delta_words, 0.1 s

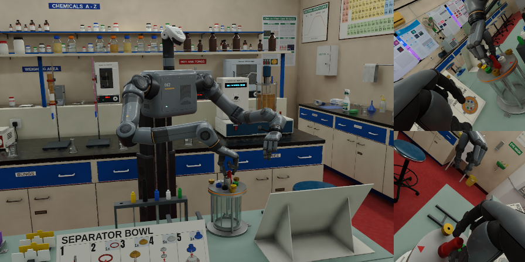R 137 484 1463, 4 100 -1, 98 -4 19, 10, tips 15 27 123, 25 65 124, 6 43 70, -13 40 62. L 333 449 1590, -12 94 -32, 33 35 88, 19, tips 16 -22 123, 26 -71 125, 6 -44 74, -13 -41 66. Base. Camera 730, 0 20 98, 100 2 0

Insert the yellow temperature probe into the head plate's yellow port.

R up 18 open 1t502499501i500501501m500501505r500500504 L right 0t500500500i500500500m500500499r500500500 B500500500
